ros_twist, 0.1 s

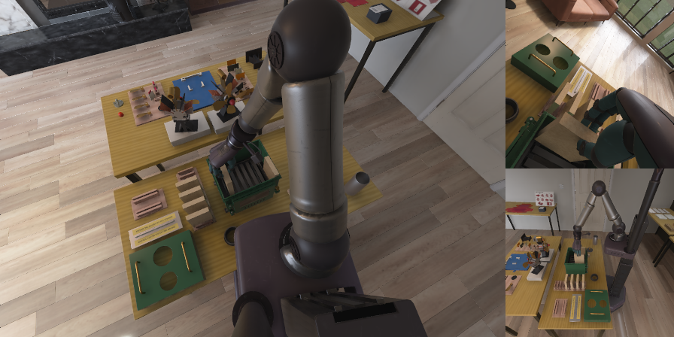R 363 196 300, -1 0 -100, -28 96 0, 14, tips 15 31 124, 23 60 125, 6 59 126, -11 43 56, -22 41 51. Base. Camera 6 146 982, 46 -7 -88, -14 -99 0

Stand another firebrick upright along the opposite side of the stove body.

twist: {linear: {x: 0.000, y: 0.000, z: 0.000}, angular: {x: 0.00, y: 0.00, z: 0.00}}
gripper: {position: 0.001}
thumb: {thumb_x: 0.000, thumb_y: 0.000, thumb_z: 0.000}
index: {index_x: 0.000, index_y: 0.000, index_z: 0.000}
middle: {middle_x: 0.000, middle_y: 0.000, middle_z: 0.000}
ring: {ring_x: 0.000, ring_y: 0.000, ring_z: 0.000}
little: {little_x: 0.000, little_y: 0.000, little_z: 0.000}
cmd_vel: {linear: {x: 0.000, y: 0.000}, angular: {z: 0.00}}
